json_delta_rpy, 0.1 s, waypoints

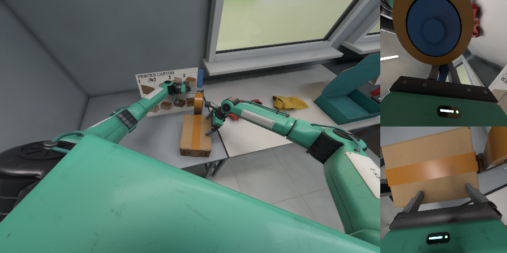R 559 81 929, -11 41 -90, 96 27 0, 110. L 747 193 1023, 28 -96 0, 73 21 -65, 22. Base. Camera 121 26 1565, 52 20 -83, 36 -93 0

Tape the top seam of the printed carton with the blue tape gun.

{"right": {"position": {"x": 0.6, "y": -0.6, "z": -2.6}, "rotation": {"roll": -0.2, "pitch": -0.3, "yaw": 0.1}}, "left": {"position": {"x": -9.4, "y": 20.0, "z": 4.1}, "rotation": {"roll": 11.4, "pitch": -2.8, "yaw": -3.7}, "grip": 0.00}, "base": {"forward": 0.0, "left": 0.1, "turn_left": 0.0}}
